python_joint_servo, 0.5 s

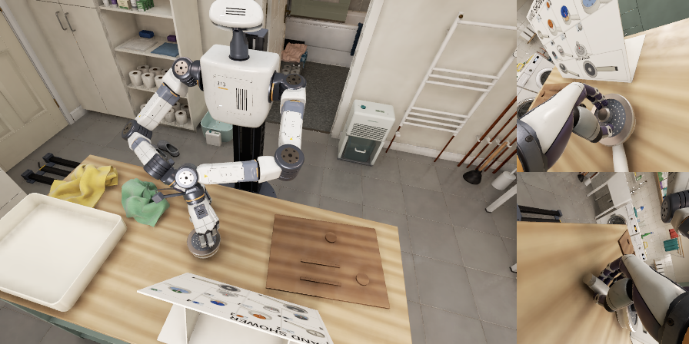R joints 43 32 -51 102 82 -65 -72, 500 -22 18, 34 25 -91, -40 91 10, 22, tips 15 27 124, 21 63 125, 4 65 125, -13 62 122, -27 61 109. L joints 76 12 -82 78 40 -104 106, 632 53 60, 0 -1 -100, -70 -71 0, 39, tips 15 -20 124, 24 -74 126, 6 -74 125, -10 -40 66, -21 -39 60. Torso joints 629. Base. Camera 1016 312 845, -67 -15 -73, -25 97 4
right.servo_j([0.744, 0.565, -0.887, 1.789, 1.433, -1.142, -1.264])
right.gripper.move(0.022)
right.move_thumb(0.015, 0.027, 0.124)
right.move_index(0.021, 0.063, 0.125)
right.move_middle(0.004, 0.065, 0.125)
right.move_ring(-0.013, 0.062, 0.122)
right.move_little(-0.027, 0.061, 0.109)
left.servo_j([1.323, 0.201, -1.434, 1.366, 0.701, -1.810, 1.855])
left.gripper.move(0.039)
left.move_thumb(0.015, -0.020, 0.124)
left.move_index(0.024, -0.074, 0.126)
left.move_middle(0.006, -0.074, 0.125)
left.move_ring(-0.010, -0.040, 0.066)
left.move_little(-0.021, -0.039, 0.060)
torso.move(0.629)
base.move(0.000, 0.000, 0.000)

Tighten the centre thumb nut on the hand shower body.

right.servo_j([0.742, 0.567, -0.886, 1.791, 1.429, -1.140, -1.256])
right.gripper.move(0.007)
right.move_thumb(0.020, 0.045, 0.118)
right.move_index(0.020, 0.057, 0.123)
right.move_middle(0.004, 0.059, 0.123)
right.move_ring(-0.012, 0.057, 0.120)
left.servo_j([1.317, 0.193, -1.429, 1.357, 0.700, -1.844, 1.890])
left.gripper.move(0.028)
left.move_thumb(0.015, -0.025, 0.124)
left.move_index(0.024, -0.066, 0.126)
left.move_middle(0.006, -0.069, 0.125)
left.move_ring(-0.010, -0.040, 0.065)
left.move_little(-0.022, -0.040, 0.059)
